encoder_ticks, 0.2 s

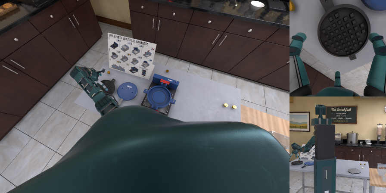R joints -27 42 61 -29 -74 -132, 613 218 85, 2 2 -100, -94 33 -2, 148, tips 0 -93 147, 80 46 148, -80 46 148. Torso joints 683. Base. Camera 88 -18 756, 41 -13 -90, -30 -95 0
1738,2528,2744,1722,1209,543,148,0,-93,147,80,46,148,-80,46,148,683,0,0,2048

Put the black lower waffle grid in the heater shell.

1743,2527,2740,1671,1123,685,148,0,-108,136,94,55,137,-94,55,137,683,0,0,2048
